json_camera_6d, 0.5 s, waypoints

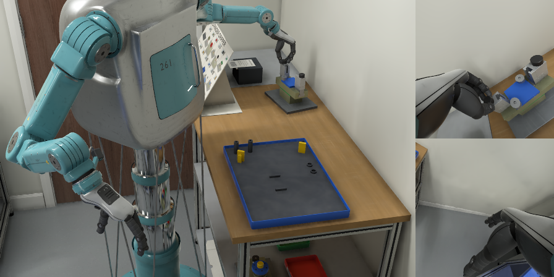R -188 217 1176, 1 85 52, 86 26 -44, 96, tips 15 -12 123, 21 106 124, 4 106 125. L 315 -324 2218, 0 86 52, -93 19 -32, 15, tips 16 -32 124, 25 -61 125, 6 -62 125. Base. Camera 1888, -1 -85 -52
{"right": {"position": [-0.188, 0.217, 1.176], "rotation": [0.509, -0.452, 0.732, 0.860, 0.258, -0.440], "gripper": 0.096, "thumb": [0.015, -0.012, 0.123], "index": [0.021, 0.106, 0.124], "middle": [0.004, 0.106, 0.125]}, "left": {"position": [0.315, -0.324, 2.218], "rotation": [0.374, 0.480, -0.794, -0.928, 0.190, -0.321], "gripper": 0.015, "thumb": [0.016, -0.032, 0.124], "index": [0.025, -0.061, 0.125], "middle": [0.006, -0.062, 0.125]}, "base": [0.000, 0.000, 0.000]}

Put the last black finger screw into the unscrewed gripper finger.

{"right": {"position": [-0.188, 0.217, 1.176], "rotation": [0.509, -0.451, 0.733, 0.860, 0.258, -0.439], "gripper": 0.096, "thumb": [0.015, -0.012, 0.123], "index": [0.021, 0.106, 0.124], "middle": [0.004, 0.106, 0.125]}, "left": {"position": [0.316, -0.325, 2.219], "rotation": [-0.212, 0.510, -0.834, -0.977, -0.106, 0.184], "gripper": 0.000, "thumb": [0.017, -0.056, 0.115], "index": [0.022, -0.048, 0.121], "middle": [0.006, -0.051, 0.121]}, "base": [0.000, 0.000, 0.000]}
